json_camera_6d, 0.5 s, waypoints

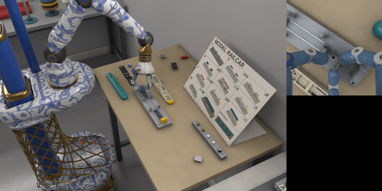R 5 -24 1370, -3 94 33, -43 -31 85, 22, tips 0 -19 132, 16 8 132, -18 9 132. Base. Camera 950, -3 -74 -67
{"arm": {"position": [0.005, -0.024, 1.370], "rotation": [-0.902, 0.122, -0.413, -0.430, -0.312, 0.847], "gripper": 0.022, "thumb": [0.000, -0.019, 0.132], "index": [0.016, 0.008, 0.132], "middle": [-0.018, 0.009, 0.132]}, "base": [0.000, 0.000, 0.000]}

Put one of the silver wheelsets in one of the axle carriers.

{"arm": {"position": [0.006, -0.019, 1.375], "rotation": [-0.903, 0.122, -0.413, -0.430, -0.312, 0.847], "gripper": 0.007, "thumb": [0.000, -0.019, 0.131], "index": [0.013, 0.007, 0.131], "middle": [-0.015, 0.008, 0.131]}, "base": [0.000, 0.000, 0.000]}
